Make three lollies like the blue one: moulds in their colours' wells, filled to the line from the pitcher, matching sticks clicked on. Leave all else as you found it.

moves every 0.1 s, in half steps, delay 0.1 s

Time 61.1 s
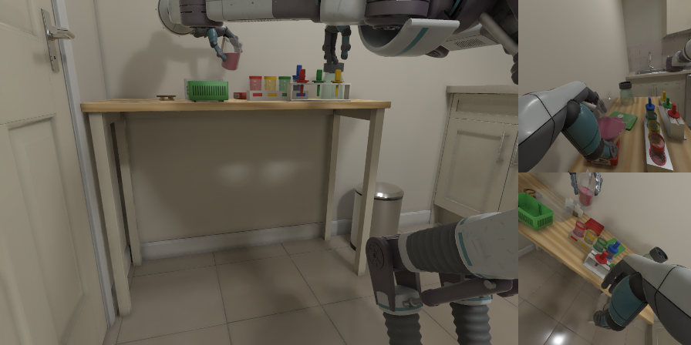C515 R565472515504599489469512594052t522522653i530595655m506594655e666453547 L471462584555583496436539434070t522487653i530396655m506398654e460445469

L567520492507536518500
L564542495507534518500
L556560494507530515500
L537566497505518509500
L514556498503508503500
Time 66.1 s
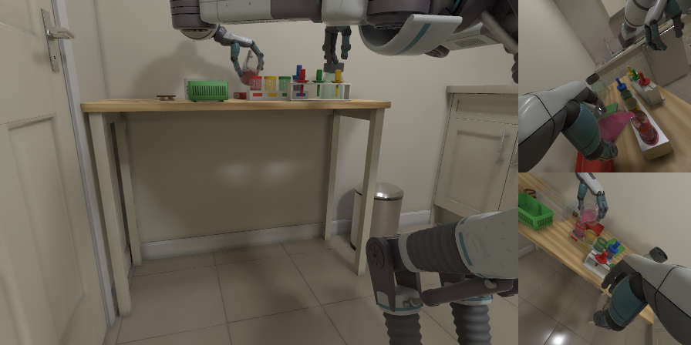C515 R565472515504599489469512594052t522522653i530595655m506594655e666452547 L490479580531595507410531468070t522488654i530396655m505399655e456448462

hold
hold
hold
hold
hold
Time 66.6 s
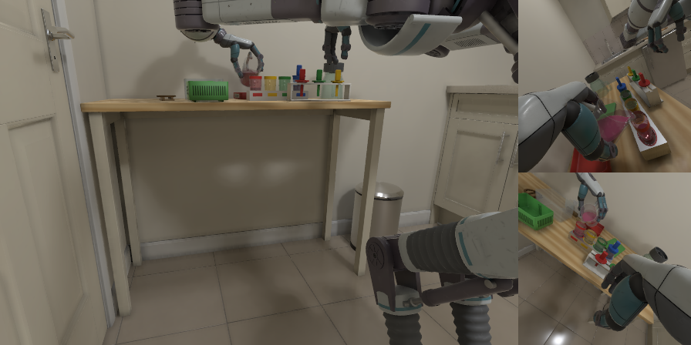C515 R565472515504599489469512594052t522522653i530595655m506594655e666452547 L490480580531595502411530467070t522488654i530396655m505399655e457448464

hold
hold
hold
hold
hold
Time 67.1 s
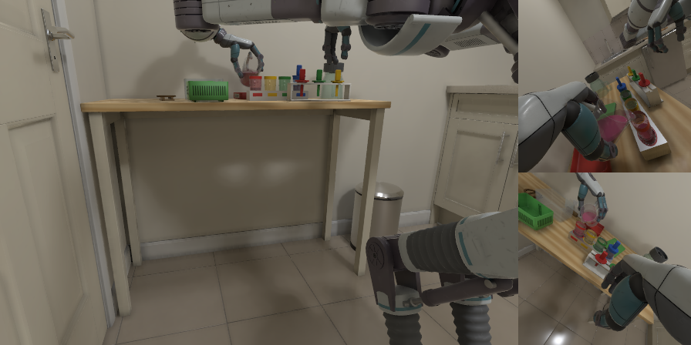C515 R565472515504599489469512594052t522522653i530595655m506594655e666452547 L490480580531595502411530467070t522488654i530396655m505399655e457448464

hold
hold
hold
hold
hold
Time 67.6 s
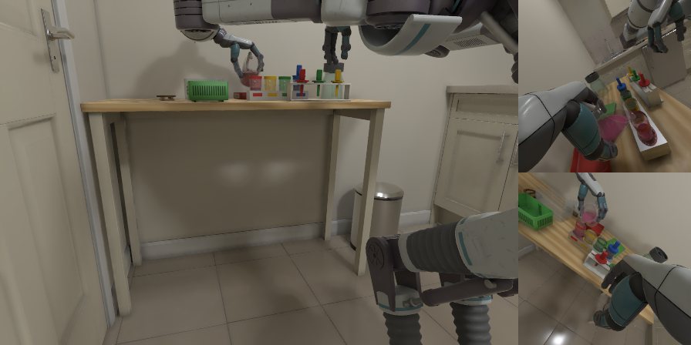C515 R565472515504599489469512594052t522522653i530595655m506594655e666452547 L490480580531595502411530467070t522488654i530396655m505399655e457448464

hold
L500494497506500500500
L500492497510500502500
L499490496512500505500
L500488494512500505500
